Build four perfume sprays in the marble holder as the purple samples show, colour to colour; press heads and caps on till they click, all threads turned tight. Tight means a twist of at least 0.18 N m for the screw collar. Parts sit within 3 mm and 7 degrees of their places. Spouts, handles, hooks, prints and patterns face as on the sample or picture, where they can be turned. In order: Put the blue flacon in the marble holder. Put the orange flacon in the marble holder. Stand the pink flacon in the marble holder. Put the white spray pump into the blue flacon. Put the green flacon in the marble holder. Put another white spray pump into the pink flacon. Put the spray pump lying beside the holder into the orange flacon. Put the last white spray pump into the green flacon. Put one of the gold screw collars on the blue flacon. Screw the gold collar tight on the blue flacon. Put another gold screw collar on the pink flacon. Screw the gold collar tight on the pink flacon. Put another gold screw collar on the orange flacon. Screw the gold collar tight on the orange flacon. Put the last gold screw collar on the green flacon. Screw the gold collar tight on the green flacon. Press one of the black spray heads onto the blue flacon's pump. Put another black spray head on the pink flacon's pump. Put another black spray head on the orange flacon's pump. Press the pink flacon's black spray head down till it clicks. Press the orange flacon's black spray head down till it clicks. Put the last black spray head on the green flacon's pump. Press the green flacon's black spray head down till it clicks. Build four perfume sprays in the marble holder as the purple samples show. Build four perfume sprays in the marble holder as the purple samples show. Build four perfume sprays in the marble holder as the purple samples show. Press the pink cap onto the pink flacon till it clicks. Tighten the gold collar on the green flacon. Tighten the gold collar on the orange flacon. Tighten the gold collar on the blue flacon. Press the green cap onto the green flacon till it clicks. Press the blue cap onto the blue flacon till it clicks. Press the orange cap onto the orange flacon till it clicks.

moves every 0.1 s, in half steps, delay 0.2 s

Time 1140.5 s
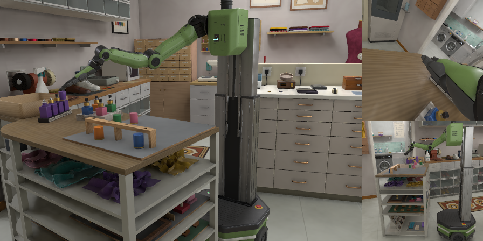C514 R375554628499600495401498483030t555604574i527643597m504654602r482644598e457516683

B500500520
R504496501 B499500538
R502500494 B500500549
B500500546
B500500530
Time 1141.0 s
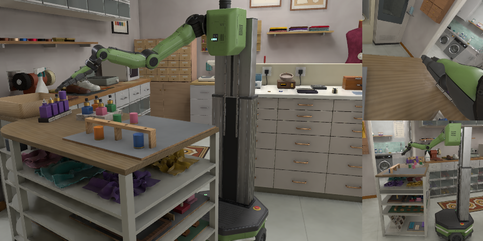C514 R378553615499600494403497477030t555604574i527643597m504654602r482644598e456516673

hold
R498496510
hold
hold
R502502494
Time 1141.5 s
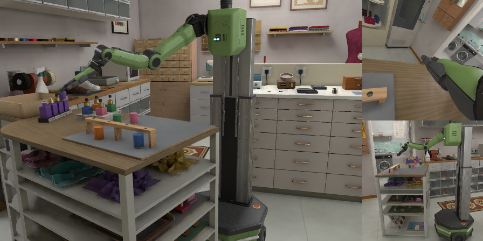C514 R387554597499600495405497468030t555604574i527643597m504654602r482644598e459516663

hold
hold
hold
hold
hold
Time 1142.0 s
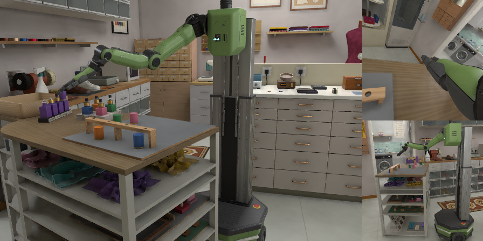C514 R387554598499600495405497469030t555604574i527643597m504654602r482644598e459516663

R483502510497500508500
R464504524494502515500
R441506542490502525500
R432504552487500530500
R428504562485498536500
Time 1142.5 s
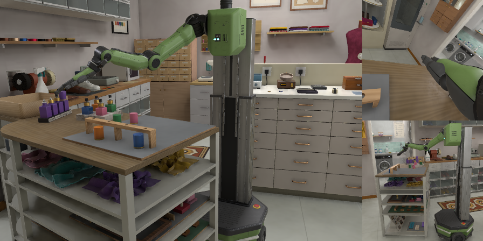C514 R383554600494600493405492469030t555604574i527643597m504654602r482644598e458517666

R433504568486494537500
R442506572488490538500
R450506575489486536500
R466508574490482535500
R478510573494478533500
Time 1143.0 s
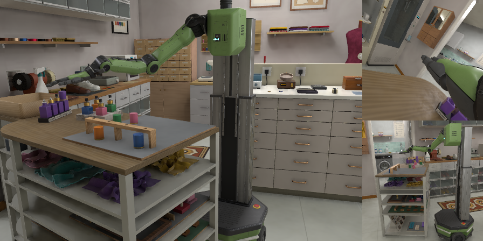C514 R365555614466592481413461469030t555604574i527643597m504654602r482644598e455524684

R495512567497474529500
R506514561497470525500
R523518555498466520500
R534520553499464516500
R546524549499462512500
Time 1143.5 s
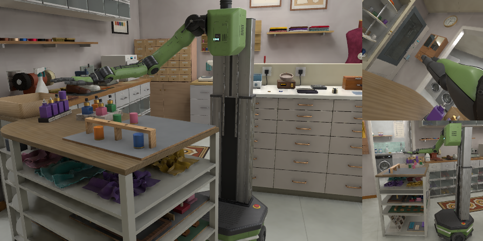C514 R360557632447579467435438456030t555604574i527643597m504654602r482644598e454526708

R556526546500460507500
R564526545502460504500
R568526545502460501500
R576530545501460496500
R579532548503462492500
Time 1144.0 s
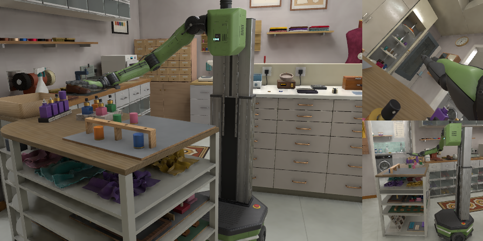C514 R372563643454573450460433438030t555604574i527643597m504654602r482644598e455522727

R577534547502466490500
R571532542502472490500
R560530537502478490500
R551526531501484491500
R539522525501488491500
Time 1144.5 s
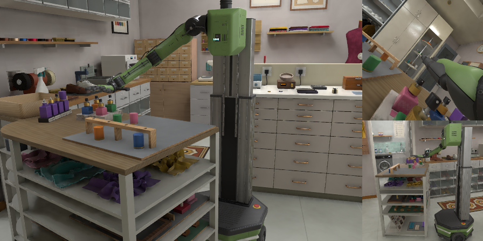C514 R391572654475576440477435427030t555604574i527643597m504654602r482644598e456516739

R528516519502492494500
R515508510
hold
hold
hold
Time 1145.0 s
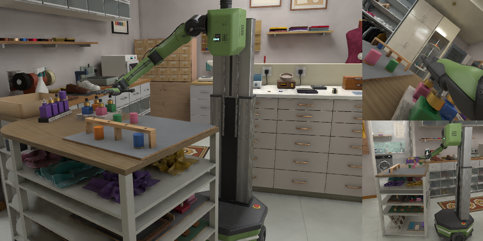C514 R400577660485578439481437424030t555604574i527643597m504654602r482644598e458515743

R500504500500502503500
R497508500499502504500
R497512500499504504500
R498510499
R500506497500502500500
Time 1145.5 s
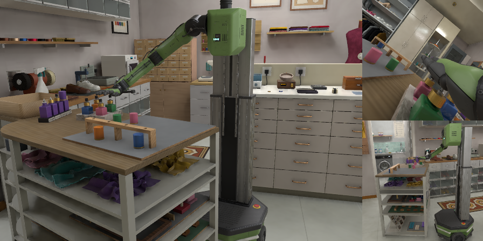C514 R400578660483578439481437425030t555604574i527643597m504654602r482644598e459516743

hold
R500502500
R500502500500500500500
hold
hold
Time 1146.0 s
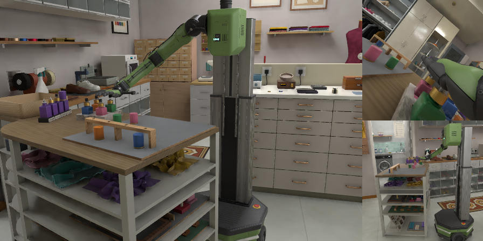C514 R400579660482578439480437425030t555604574i527643597m504654602r482644598e459518742

hold
hold
R500502500498502499500
R500504500
R501506498
R500508500500504500500
